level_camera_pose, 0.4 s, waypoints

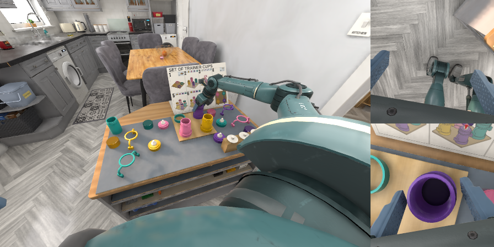R 84 427 640, -29 90 31, 73 0 68, 73. L -460 314 49, 0 100 -1, 71 1 70, 110. Base. Head -38 41. Camera 513, 0 66 75, 100 0 0
R521607410471590531573500568073 L385579262500600499571501570110 B500500500 E500500

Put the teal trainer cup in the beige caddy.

R512589407469590532572501569073 E501500
